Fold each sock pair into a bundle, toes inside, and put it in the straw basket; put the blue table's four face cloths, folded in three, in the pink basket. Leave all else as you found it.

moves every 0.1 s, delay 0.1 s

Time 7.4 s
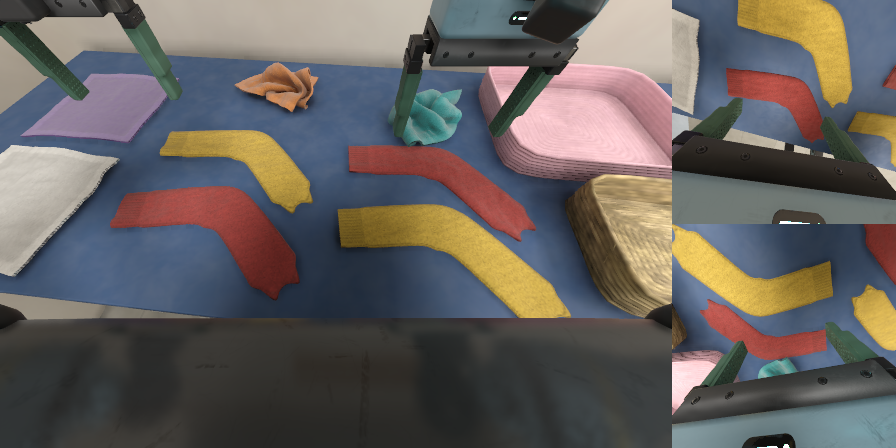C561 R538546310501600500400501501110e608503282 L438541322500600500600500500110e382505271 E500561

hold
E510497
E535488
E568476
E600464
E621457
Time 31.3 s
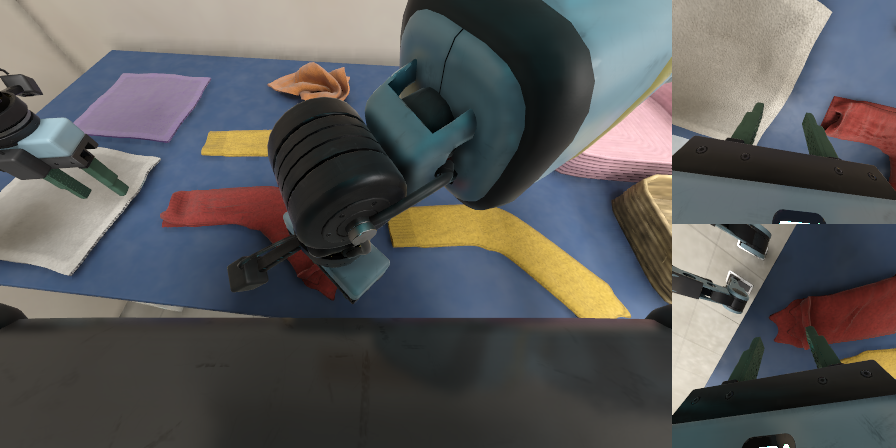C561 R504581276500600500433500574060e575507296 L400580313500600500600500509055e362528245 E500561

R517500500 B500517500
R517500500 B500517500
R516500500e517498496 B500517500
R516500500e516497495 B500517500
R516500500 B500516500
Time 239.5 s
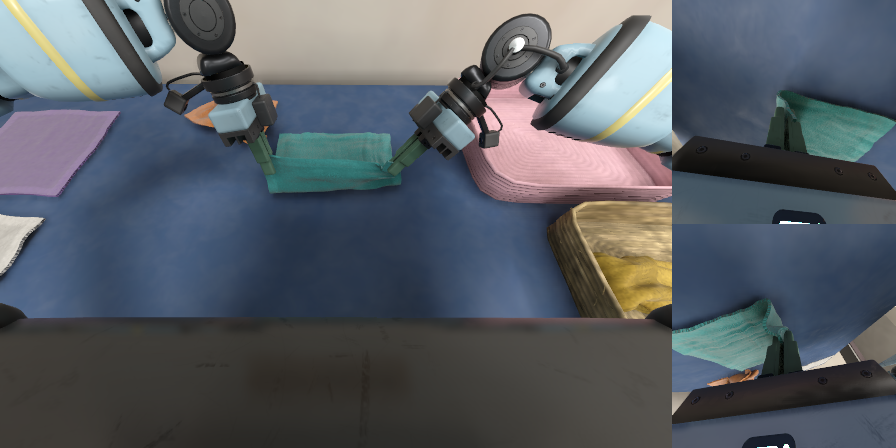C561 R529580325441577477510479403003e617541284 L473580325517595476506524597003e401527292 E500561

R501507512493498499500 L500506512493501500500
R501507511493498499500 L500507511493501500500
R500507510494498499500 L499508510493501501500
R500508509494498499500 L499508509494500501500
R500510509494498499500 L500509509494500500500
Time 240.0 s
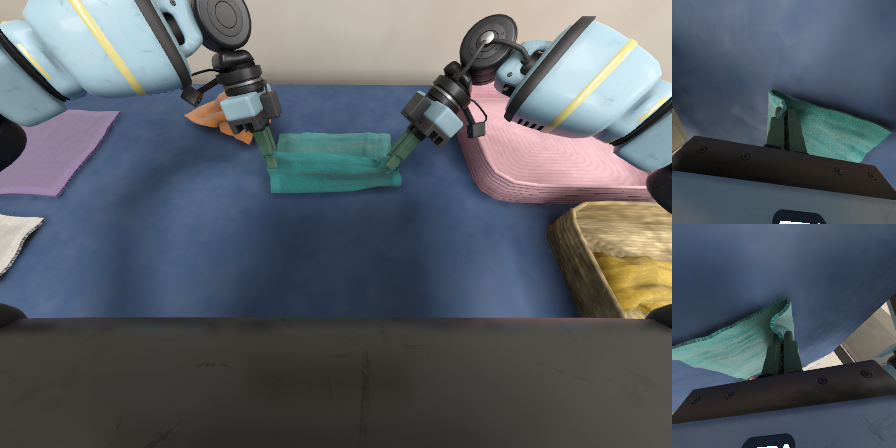C561 R529583331443574466514468406003e608543290 L473583332517591463507536593003e409531296 E500561

R500511508494497499500 L499511509493501500500
R501511507494498499500 L499511507493501500500
R501507505496499499500 L500507504
hold
hold
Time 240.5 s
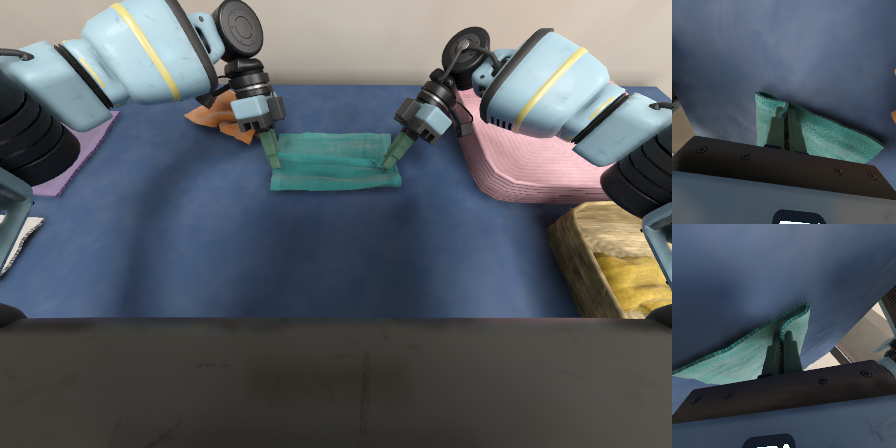C561 R529588335444571456517458411003e600546294 L473588335517587454507546589003e417535299 E500561

hold
L499500500
hold
R500500500500499500510 L499500501499500500510
R501500501500499500507 L500501502499500500507
R500500502500500500515 L501502503500500500508
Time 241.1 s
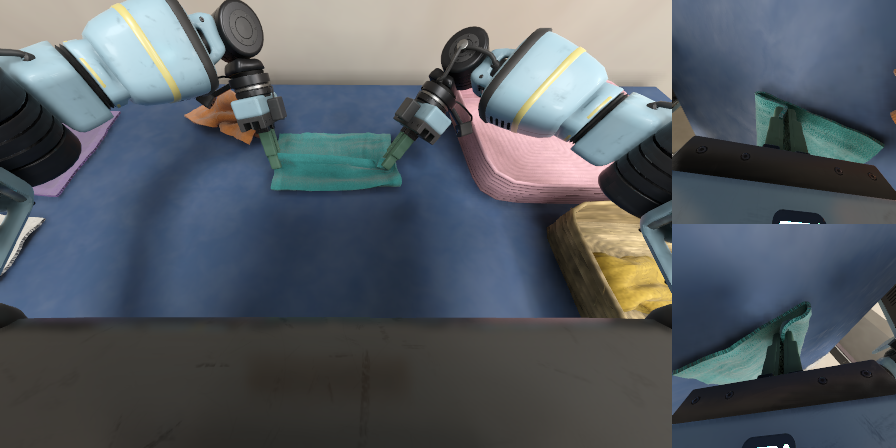C561 R529588336445571456517458411005e600546294 L473588336517587454507546589012e417535299 E500561

R500500504 L500501505
R500500507501500498510 L499500507501500501509
R502499511503500495500 L499499511504501501500
R504497515506500492500 L499497515506501502505
R504494518507500492500 L498495518506500502500
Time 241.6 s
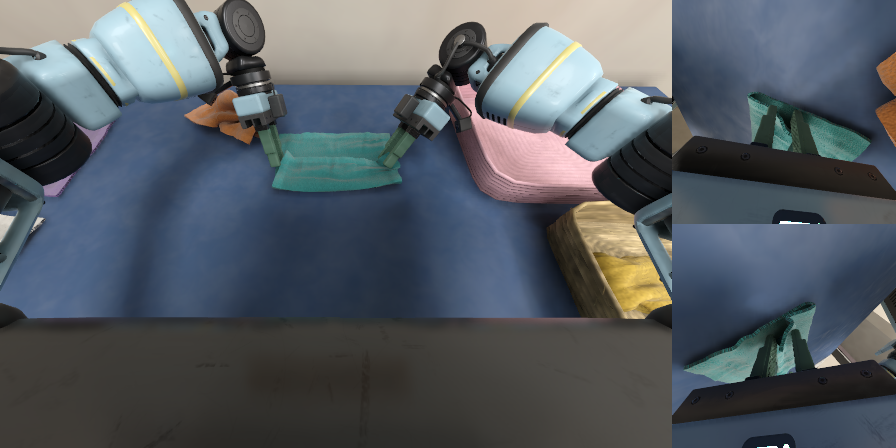C561 R530588339447574458516459410022e597544295 L473588339516588455507544590022e420535300 E500561

R503492519507500491505 L498494517507500502503
R502491518507500490500 L498492516508500503500
R500489516508501490503 L499490515508500503504
R499488514508501489500 L501487514508500503500
R499488513508501489504 L502486514509500503504
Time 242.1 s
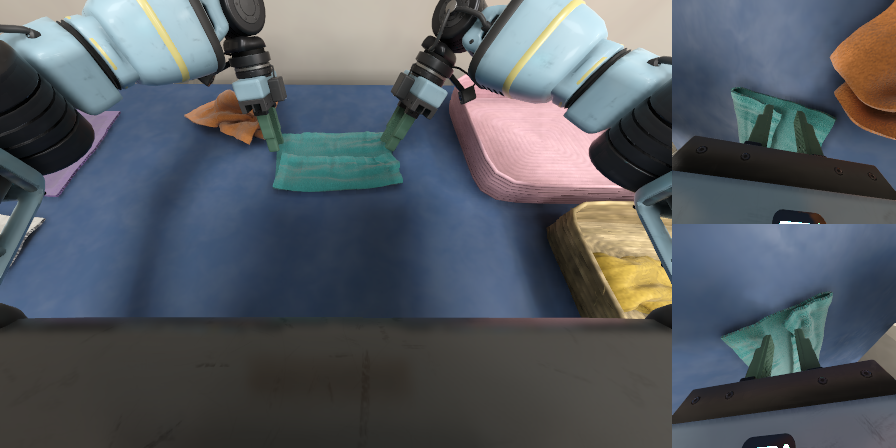C561 R531584348461586469509470405030e590536298 L472585348512594467506532594030e424531300 E500561

R498487513508501489500 L502487514509500503500e504484499
R498491513508501489503 L502490513508499503500e504487499
R497495513508501489500 L502494513508500503500
R498500514508501489500 L501499514508500503504
R498502514508500489500 L502501514508500503500
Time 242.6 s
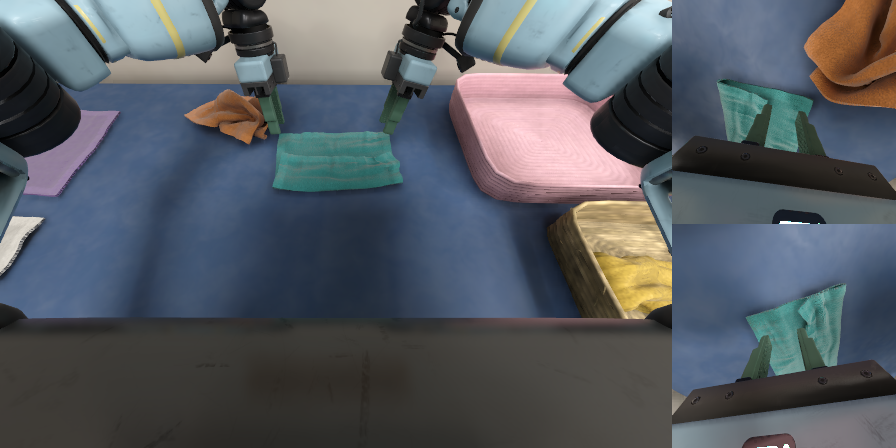C561 R530578355480596482502482402037e583528300 L473579355507598482504517598034e426525300 E500561

R499505513508500488503 L502504513508500504500
R499507513508500489500 L501506513508500504500
R499507510506500491500 L501506510506500503500
R499504505
R499500501501500499500
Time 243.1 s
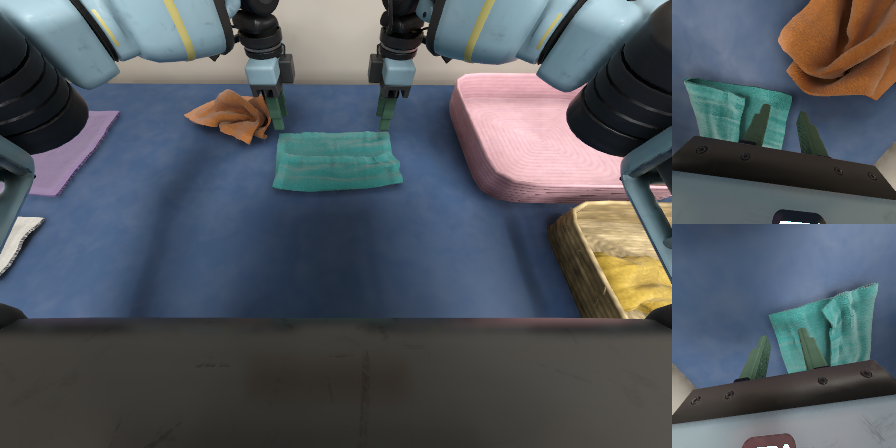C561 R530581362499600496500496400040e574526301 L473581362500600496503504600038e429525301 E500561

L500500500
hold
R502505502 L500504500
R504512506 L500511500
R505516508 L500516500
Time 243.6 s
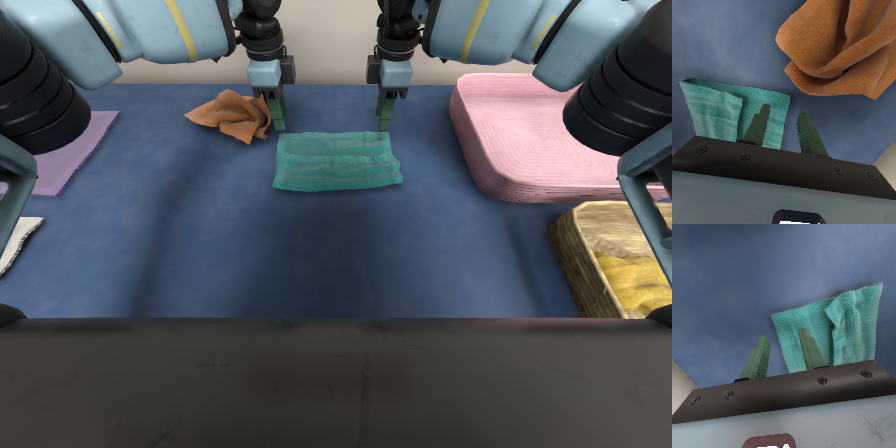C561 R530581362500600497500497400040e573526301 L474581362500600497503503600038e429525301 E500561

R505515508 L499516500
R503513506 L499513500
R502512503 L500511500
R501510501 L500510500
R501508500 L500508500
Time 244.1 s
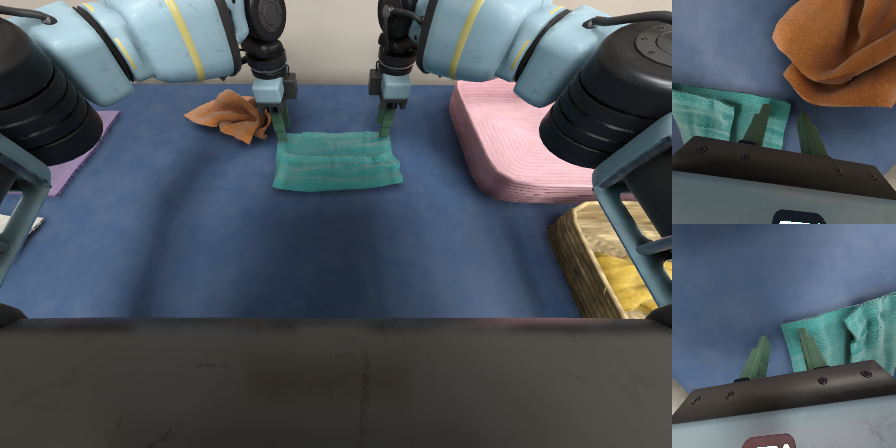C561 R532589366500600496500496400040e571530301 L473589362500600496503504600038e428529301 E500561

R500507500 L500506500
R499505500 L500505500
R500504500 L500504500
hold
L500503500
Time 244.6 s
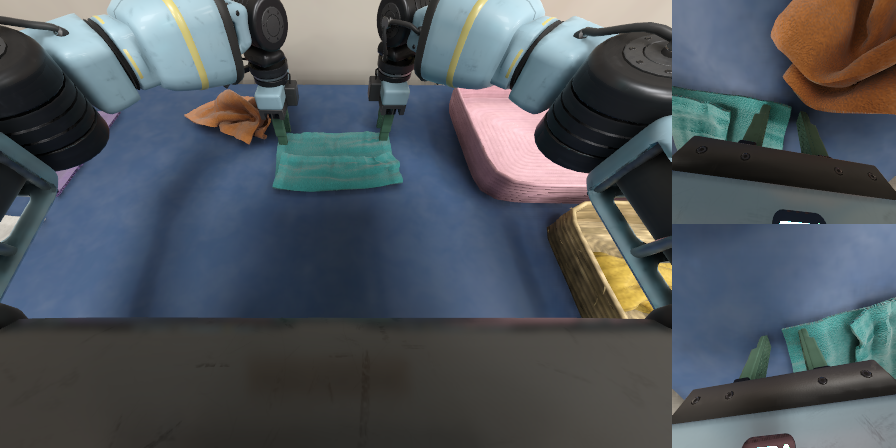C561 R532592366500600497500497400040e571532302 L473592362500600497503503600038e428531301 E500561

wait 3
R500503500500500500494 L500502500500500500496
R500503499 L500502499
R500503498500500500489 L500502497500500500494
R500503497 L500502497
R500503496500500500485 L500502497500500500490
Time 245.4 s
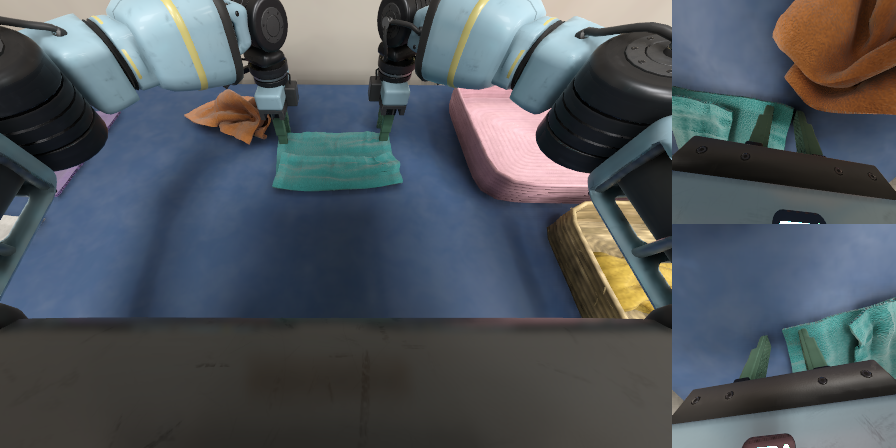C561 R532592365500600496500496400037e571532302 L473592362500600496504504600029e428531301 E500561

R500503497 L500502497500500500490e496497499
R500503497500500500492 L500503497500500500497e498496500
R500503497 L500502497
R500503497500500500495 L500502497500500500493
R500503497 L500503497
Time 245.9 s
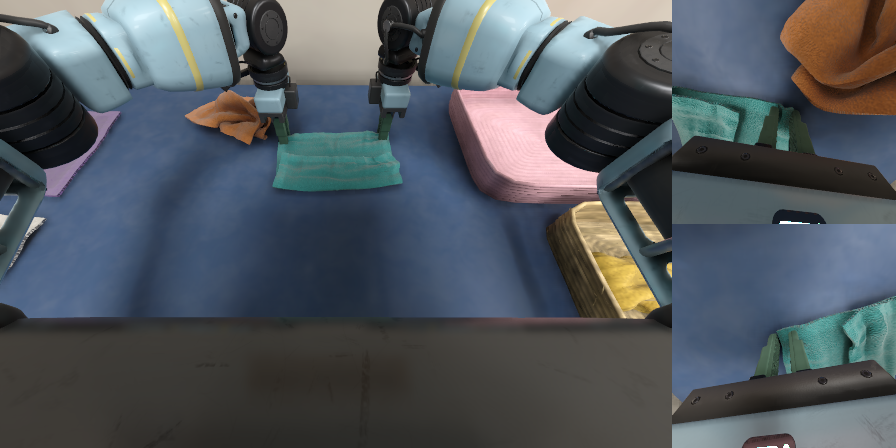C561 R532592364500600496500496400015e574532301 L473592360500600496504504600016e426530301 E500561

R500504496500500500495 L500503497500500500497
R500504496 L500502497
R500505496 L500503497
R500504496 L500503497
R500504496 L500502497
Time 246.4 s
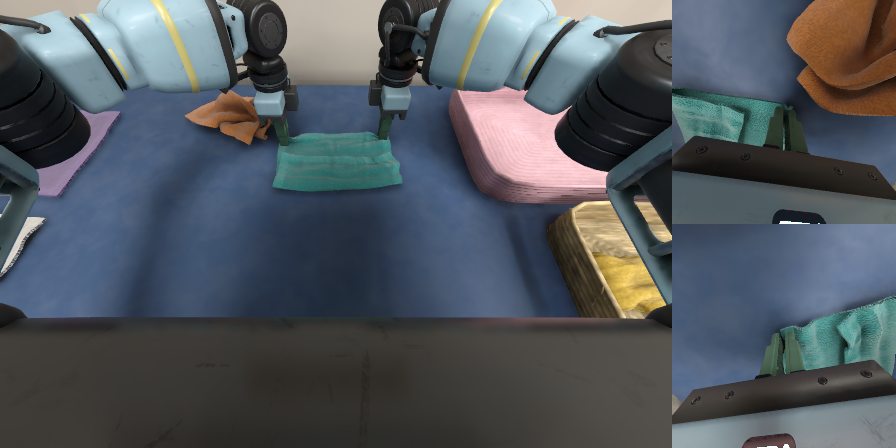C561 R532592362500600497500497400006e576531301 L474592359500600497504503600005e424529301 E500561

R500505497499500500490 L500502497
hold
R501507500500500499500
R502507501 L500503501
hold
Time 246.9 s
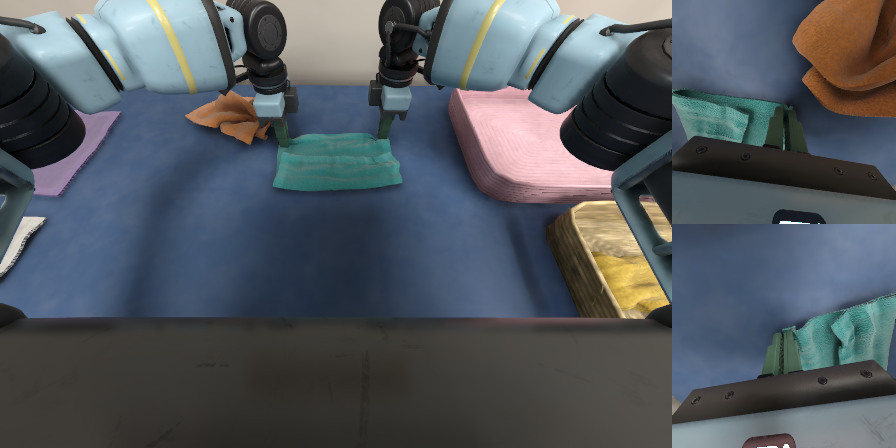C561 R532591361499600497500497400003e577531301 L474592358500600497504503600005e424529301 E500561

L500502501
R501503501 L500498501
R501498501 L500493500
R500495500501500500500 L500490500502500500500
R499491498503500500500 L500489498503500500500
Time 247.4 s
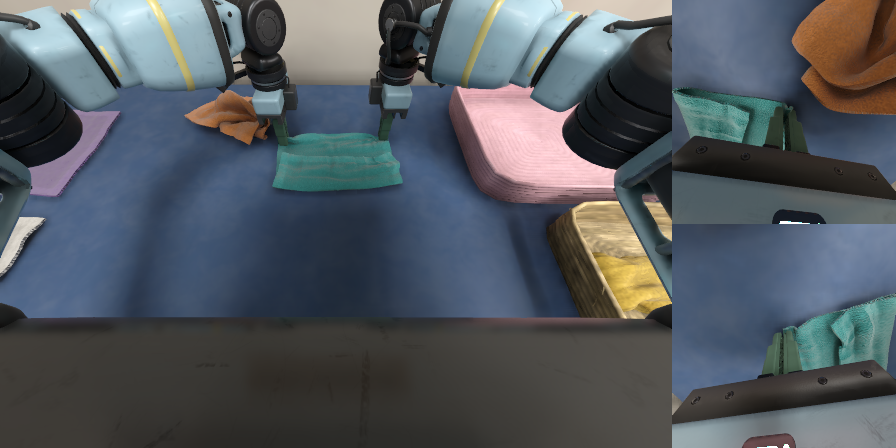C561 R532590361500600497500497400002e577530301 L473590357500600497504503600005e423529300 E500561

R499489497505500500500 L500490497504501500500
R500489496505500500500e512488497 L500490496505501500500
R500491494505500500500 L500491495505501501500
R500491494504500500500 L499492494505500500500
R500494496 L500494496503500500500
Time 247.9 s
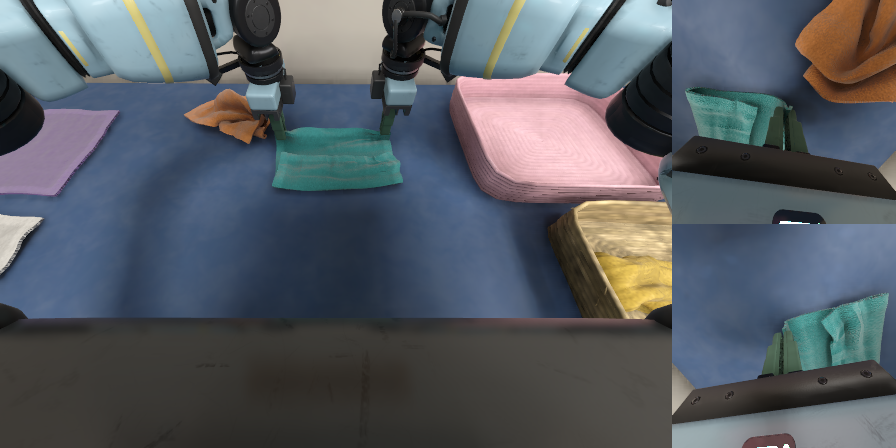C561 R532584359500600506500506400002e583525299 L473584355500600505505495600005e418524298 E500561

R500498498501500500500
hold
hold
hold
hold
R500493497503500500500 L500495496503501500500
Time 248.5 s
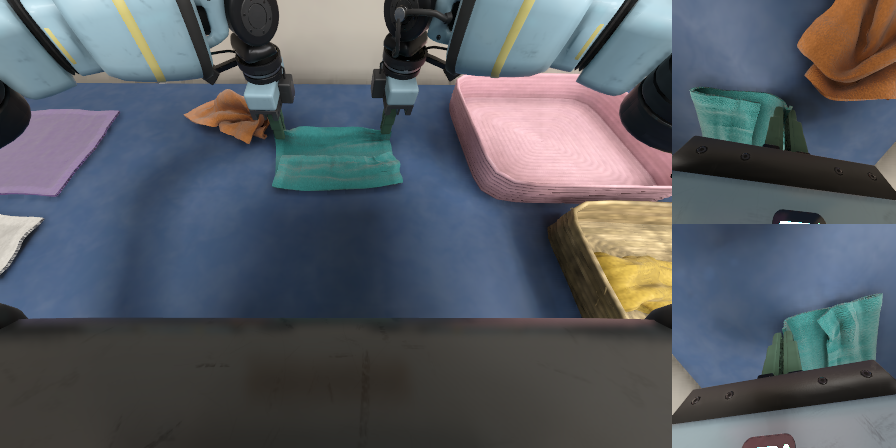C561 R532583358500600507500507400002e585523299 L473583354500600507505493600005e417523298 E500561

R500485493505500500500 L500491492506502500500
R500481490507499500500 L500489489507502500500e486488493
R500484489507499500500 L500491490507502500500e487488493
R501488489506499500500 L500493490506502501500
R500492489506499500500 L500495490506502501500
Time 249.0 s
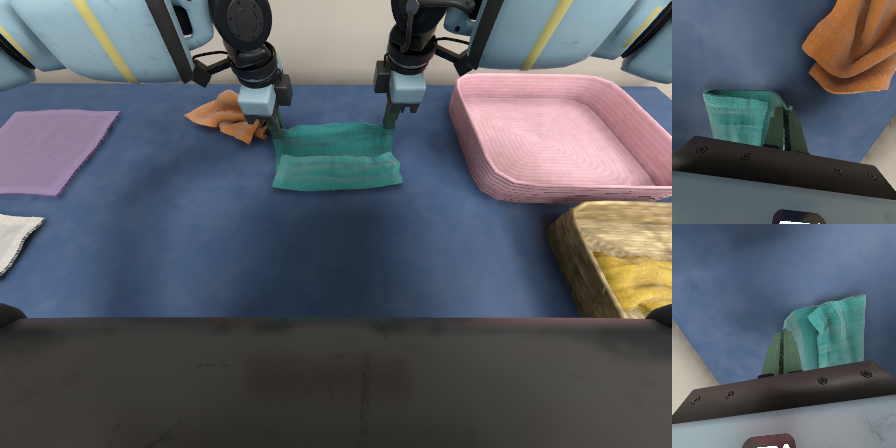C561 R532576354500598517501517402002e591519296 L473579350500598518508482598005e411520295 E500561

R501495489506499500500 L500498489506502500500
R501497487506499501500 L500498489506502499500
R500500486506500502500 L500500488506502499500
R500502485507500502500 L500502487506502499500
R501503484506499501500 L501503487506503499500
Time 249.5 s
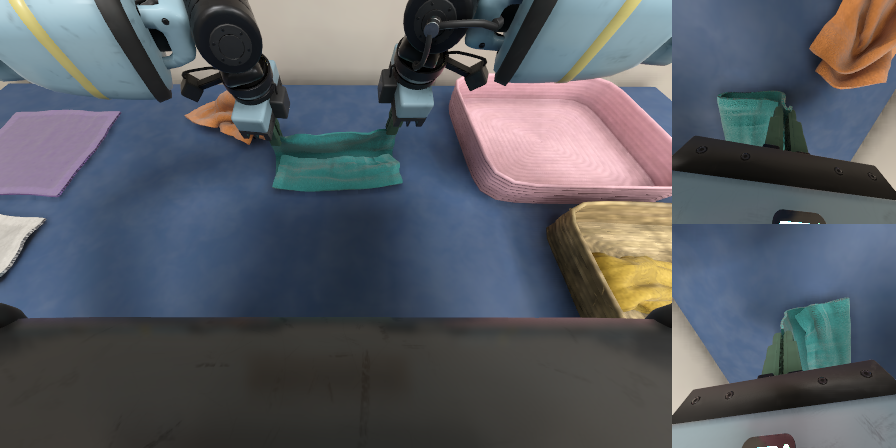C561 R532575347498596528502529404002e598516293 L473579344501596529512471595005e405518292 E500561

R501504484506499501500 L501503487506503499500
R501505485506499502500 L500504487506502499500
R500506485506499502500 L500504488506502499500e493497495
R501507486506499501500 L500505489506503500500e492498495
R501507487506499501500 L500505490506503500500
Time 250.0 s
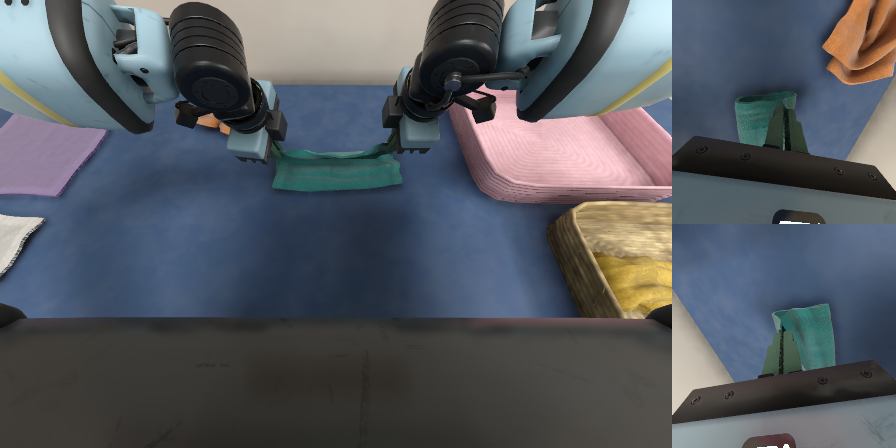C561 R532577338495592539503540408002e605516289 L474580337505592539516460591005e399517289 E500561

R501508488505499502500 L501506490505502499500
R500510489505498502500e512529499 L501507490505502499500e497503498
R501512490505498501500e513548500 L500508491505503499500
R502514491505499501500e512549498 L500509492506503499500
R501514492506499501500e508541496 L500510492506502500500
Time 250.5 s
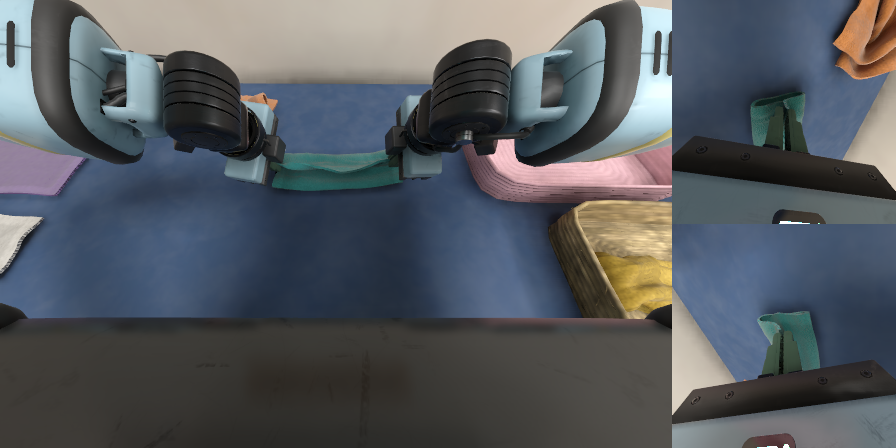C561 R533582332492588548504548412002e611528288 L474584332508587548519451585005e396518287 E500561

R501514492506499501500e506535495 L500510492505502500500
R500508495e503520497 L501506495
R500503498 L500502498
hold
hold
hold
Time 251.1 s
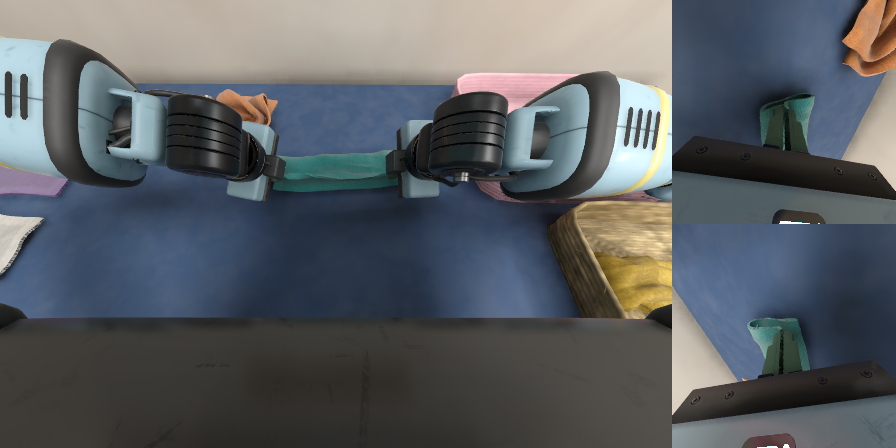C561 R533587329490584553504553416002e614542286 L474587329510584553521446582005e395521287 E500561

hold
R500500499500499500510 L500500499500501500505e498508500
R500500498500498499516e500506499 L500500498500502501514e497509500
R500501497499498499500 L500500496499502501500
R500501496498498499503 L500500495499502501503
R500499493496496498500 L500499492496504502500
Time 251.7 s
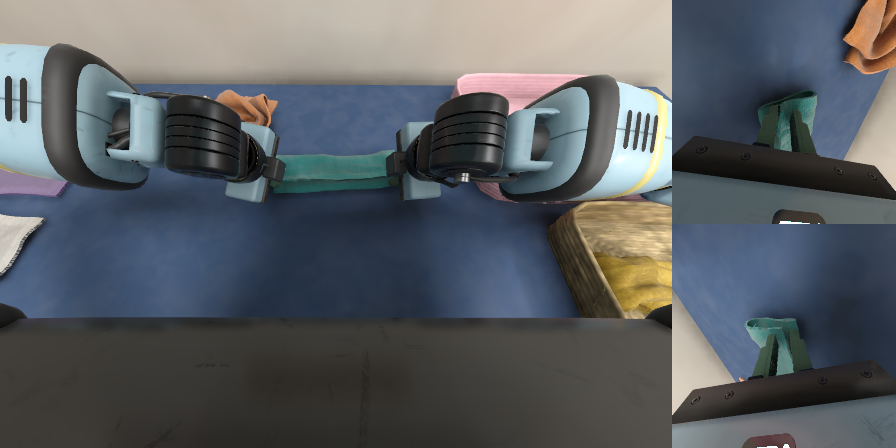C561 R533587329490585551507552415021e614543286 L474587328510585552524447582022e394523287 E500561

R499498491494494497500 L500499488493507503500
R500496489493492496500 L501496487492508503500
R500495489492491496506 L500495487492508504506
R500492493492490496500 L499493491492510504500
R500491498493488496505 L499490496493512504505
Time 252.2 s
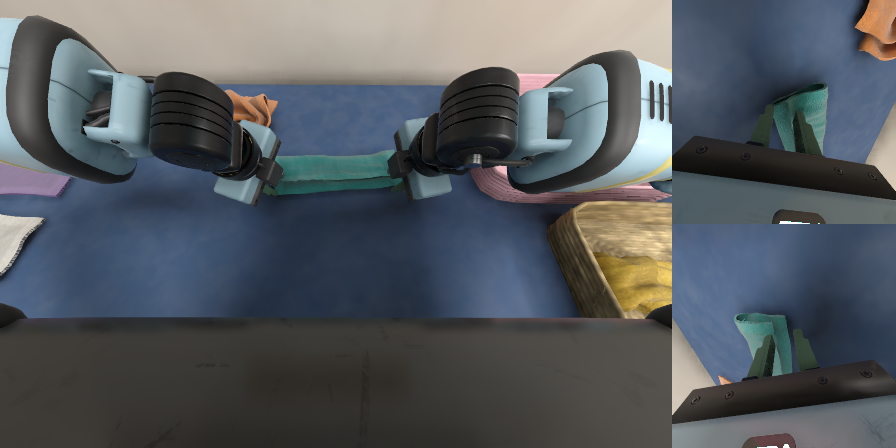C561 R533585324489591539521541411027e614541286 L474585322510591539537460583028e393520286 E500561

R501487502494486496500 L498487501494514504500
R501485504495486496505 L498484503494515504505
R501485505495486496500 L497484504494515504500e499490497
R502487506495485496504 L497486505495515503503e502490498
R502491507495485497500 L498492506496515503500e501497500
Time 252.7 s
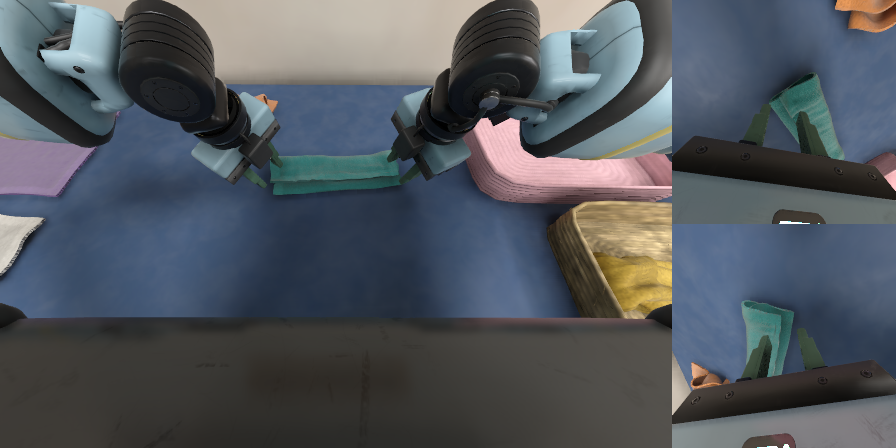C561 R533578325488596526547529416041e613536287 L473578323512596526561472574041e393516285 E500561

R502496507496485497500 L498496505497515503500e501501501
R501499506498484498500 L498499505497515502500
R501500505499484498500 L499500505498514502503
R501500506499484498500 L499501505499514502500
R501500506499484498503 L499500505499515501500
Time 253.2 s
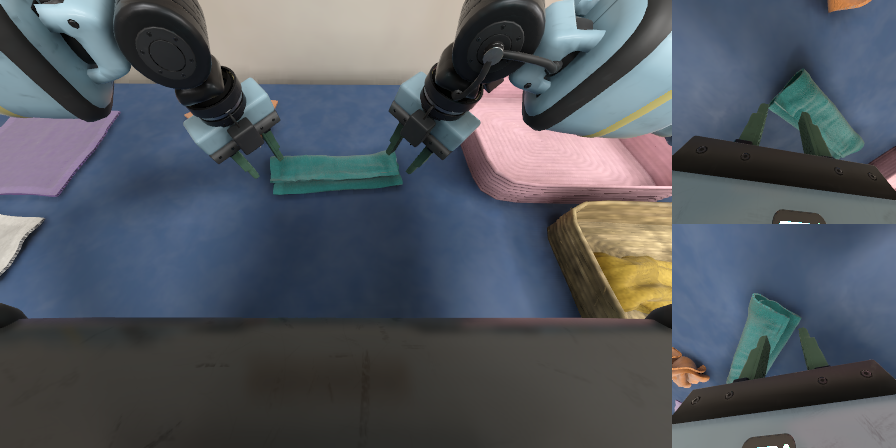C561 R534576328486598517570522432041e612534288 L472576325514598517580479556044e393516285 E500561

R501501506499484499500 L499500505498515501500
R501501506499484499500e498498501 L499501505498515501500
R501501506499484499500 L499501505499515501500
R501500506499484498503 L498500505499515501504
R501501506499484498500 L499501505498515502500
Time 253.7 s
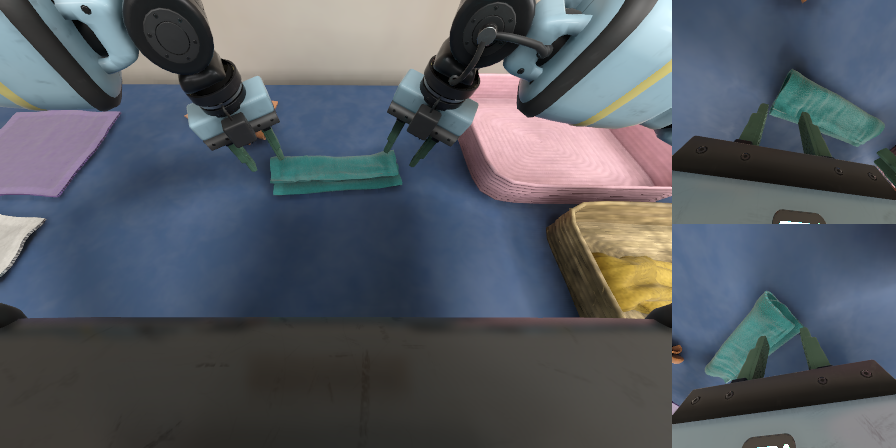C561 R535577332484598510588518456047e610534289 L471577328516598510593482532044e394518286 E500561

R501501507499484499500 L499501505499515502504
R501501506499484499500 L499501505499515501500
R501501506499484498503 L499501505498514501500e505500503
R501501506499484498500 L499502506498514501500
R501502506499485499500 L499502506499514501500
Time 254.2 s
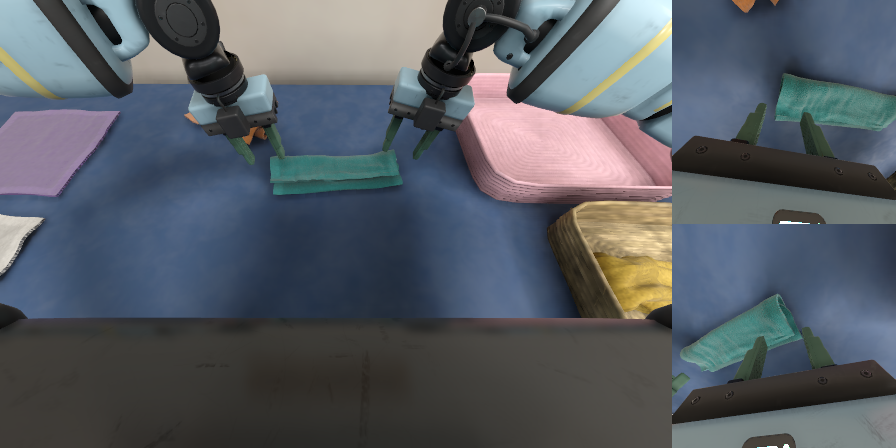C561 R535577335485599502598515484050e607534291 L471577331515599502599485505049e396519288 E500561

R500501504499491499500 L499501503500509501500
hold
L500500500
hold
R500501500 L500501501
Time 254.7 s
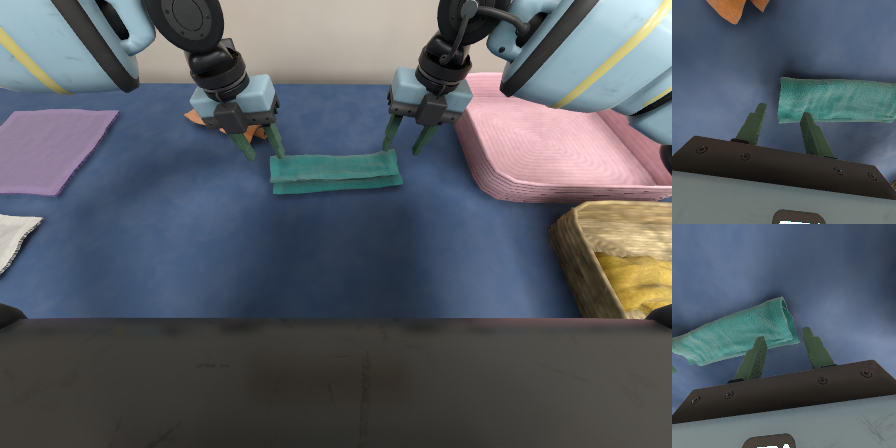C561 R535577336486599500599513495050e605535292 L470577332514599500599486495049e398520289 E500561

R497509501 L502509502
R494517501500500500497 L505518503
R494519501 L505521503
R496517501 L504517503
R498515500e499504500 L502514501
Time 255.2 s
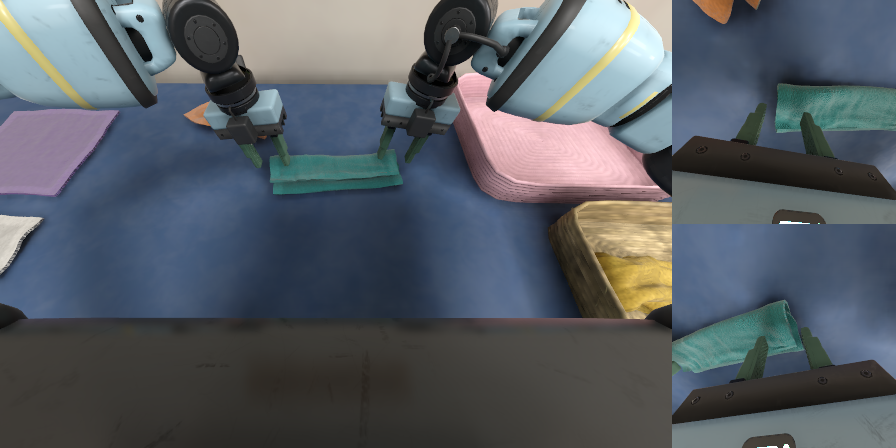C561 R533584336486599500599513495047e603537293 L472584333514599500599486495049e399523290 E500561

R499513500 L501512500
R500511500 L500511500
R501510500 L500510500
R500507500 L500508500
R500506500 L500506500
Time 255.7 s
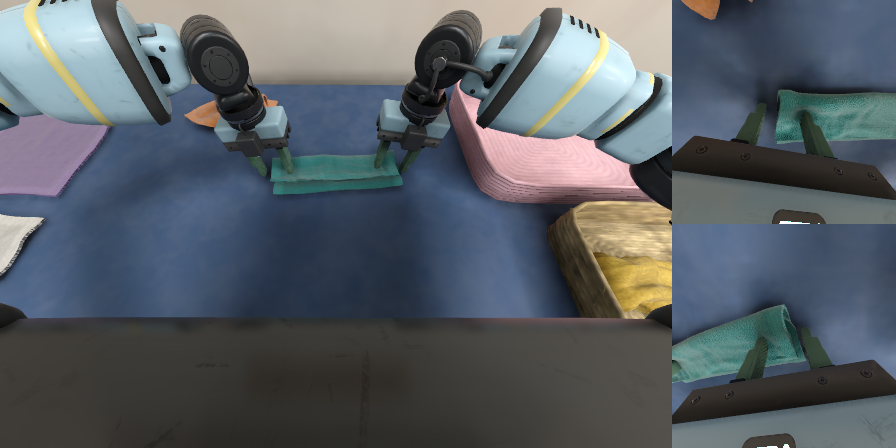C561 R533590336487599500599513495047e603540293 L473590334514599500599486495049e400527291 E500561

L500504500
hold
R500502500500500500500
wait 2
R500501500
R500501500500500500495 L499502500499500500494
R499501500 L501502500
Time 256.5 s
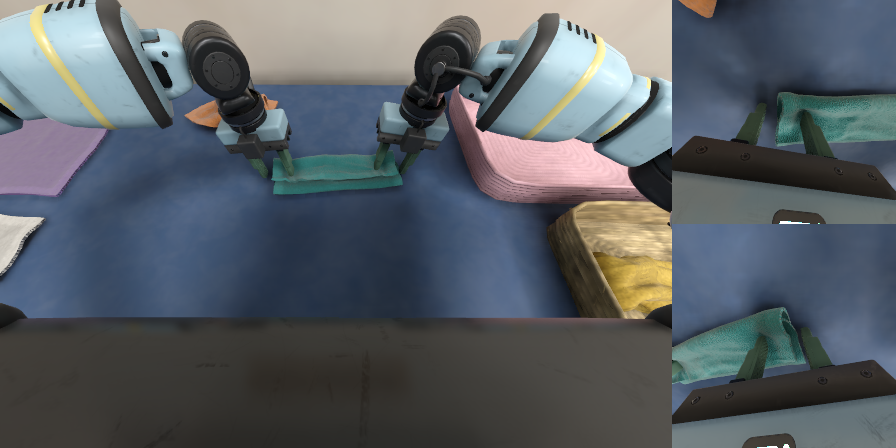C561 R533591337486599500599514495047e604541293 L473591334514599501599486495049e400527292 E500561

R498502500500500499495 L502502500500500501489
R498502500500500499492 L502502500
R498502500499500499490 L501502500500500501492
R498502500499500500496 L502502500
R498502500500500500497 L501503500499500501496
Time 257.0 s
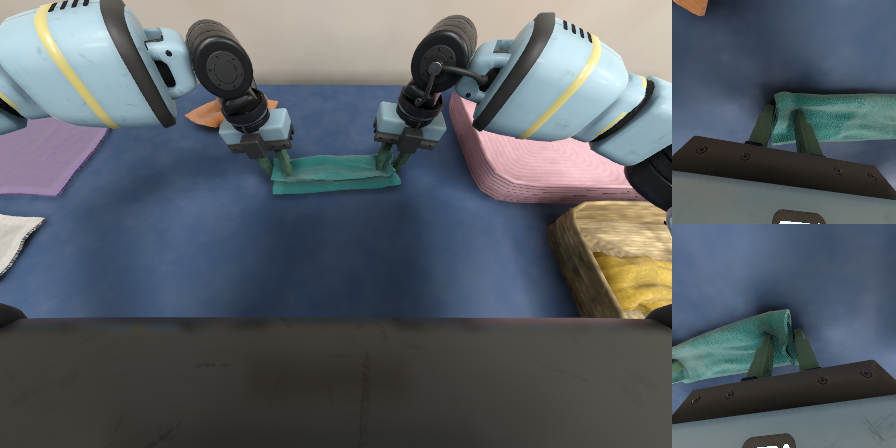C561 R532591337486599500599514495029e603541293 L474591334515599501599485495029e401527292 E500561

R497502500 L502503500
R497502500500500499493 L502503500500500501493
R497502500 L503503500
R498503500499500499494 L503503500500500500494e504498502
R497503500 L503503500499500500500
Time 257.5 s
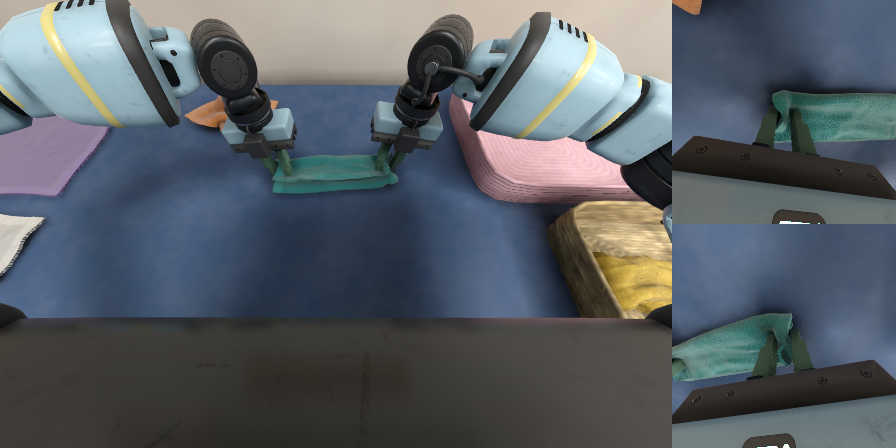C561 R530591337485599501599515495015e602541294 L476591334514599501599486495015e402527293 E500561

R498503500500500499494 L502504500499500501495
R497503500 L503504500
R497504500499500500494 L503504501500500500496
R497504500499500500494 L503504500
R497505500 L503504500
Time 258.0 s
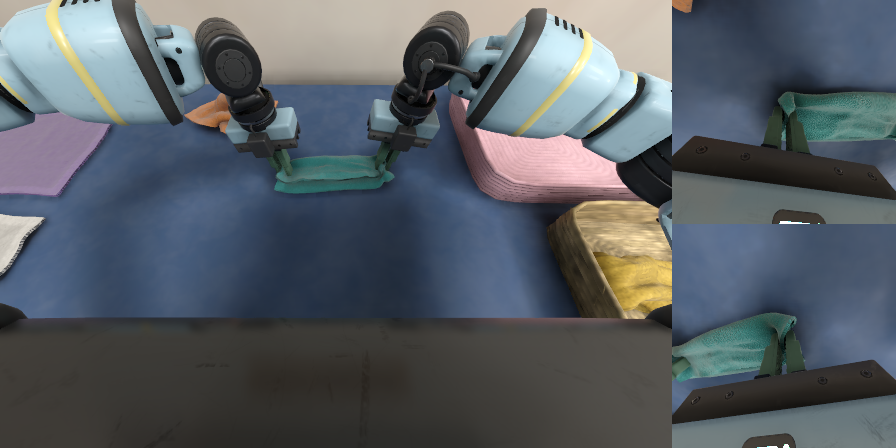C561 R529590337485599501599515495007e600541294 L477591334514599500599486495007e403526293 E500561

R497505499 L504504500
R497506499 L504504500
hold
hold
hold
R498501499 L500499500
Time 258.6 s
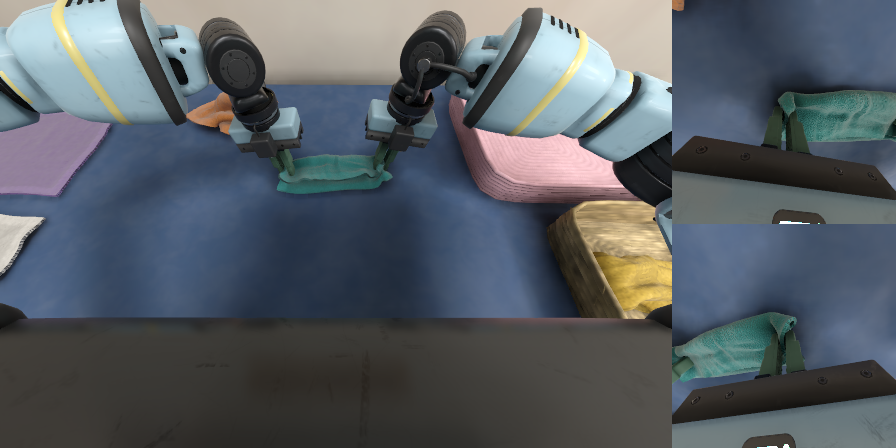C561 R528590337486599501599514495007e600541295 L478591334514599501599486495007e404527294 E500561

R498496498 L500494500
R499491498 L501490500
R500487499 L501486500
R500483500501500501500 L501483501501499500500
R499481501502499501500 L500481503502499499500
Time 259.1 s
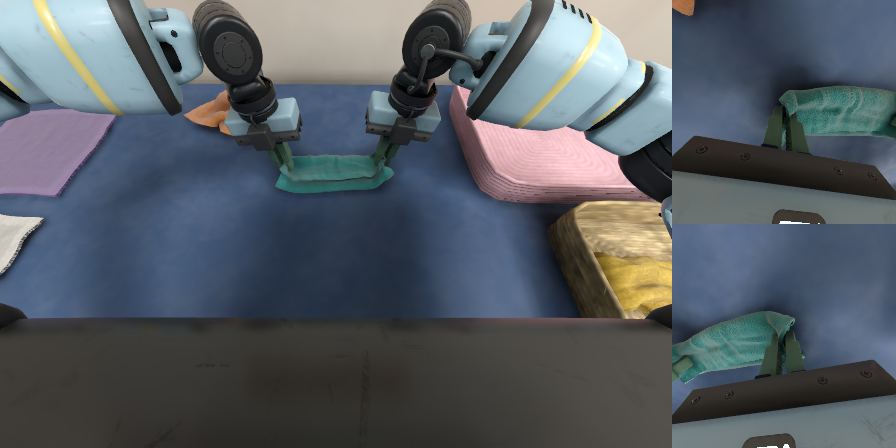C561 R527585336486599500599514495007e599539295 L478586333514599500599486495007e404525293 E500561

R499479504503499502500 L500479505503499498500e497488496
R499477507504499502500 L500477508503498497500
R501475509504499503500 L500474511503498497500
R500472510504498503500e501484499 L500472514503498497500
R500470512504498502500 L500470516504497497500
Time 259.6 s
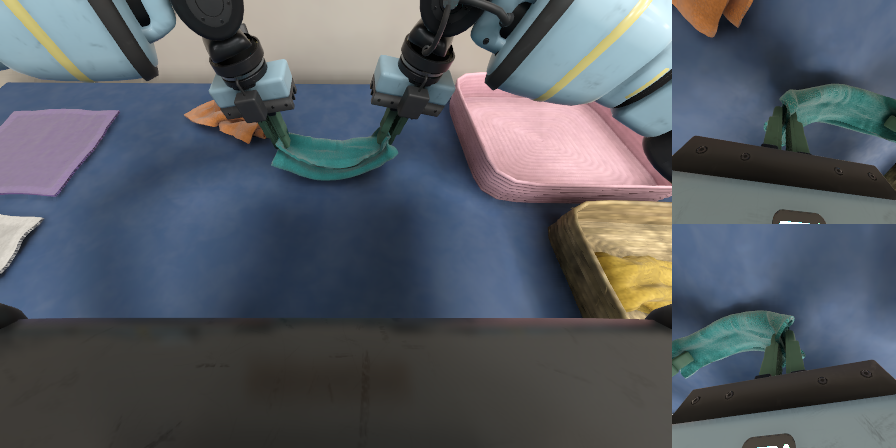C561 R527573339482598506598518498007e600534294 L478573338518598506598482497007e403519292 E500561

R500470512504498502500 L499471515504498498500
R500482507 L499482509502499499500
R500494503501500501500 L500494503
hold
hold
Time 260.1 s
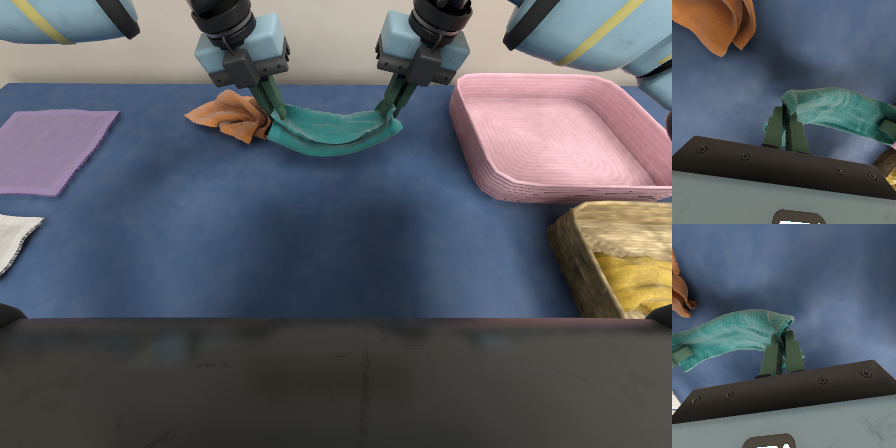C561 R527563343479597510598521501007e599528294 L478563343520597510598480499007e404516291 E500561

L500500500
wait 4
R501495507501500500500 L499494507501500499500
R503488514502500500500 L498488515502500499500
R503485518503500500500 L497485518502499500500
R503486517 L497486516502499500500
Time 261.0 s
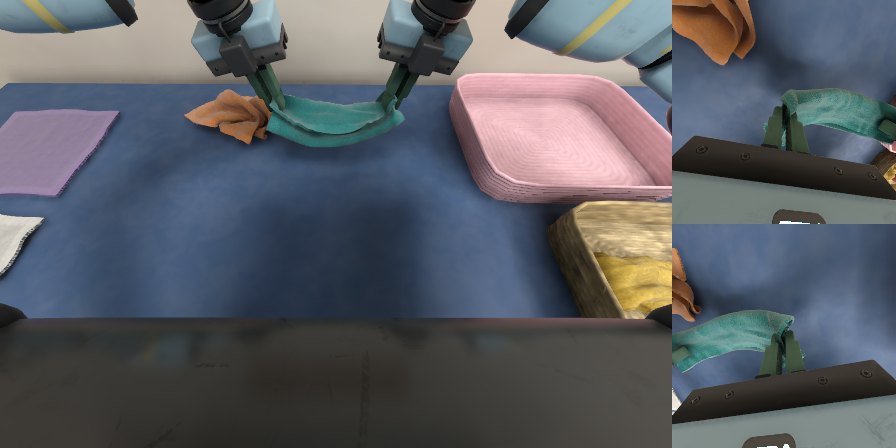C561 R528560347480597512598520501007e598527295 L478560347521597512598479499007e405515292 E500561

R501492510 L498491510502500500500
R500497503501500501500
hold
hold
hold
